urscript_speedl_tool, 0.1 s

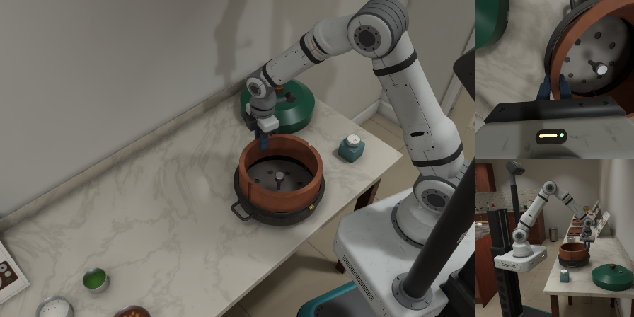R 65 1005 948, 1 100 -4, 47 -4 -88, 16. Base. Camera 1128, 0 75 66, 100 0 0

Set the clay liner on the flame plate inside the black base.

speedl(in_tool([0.000, -0.004, 0.009, 0.00, 0.00, 0.00]), a=5)
rq_move(254)
set_base([0.000, 0.000, 0.00])
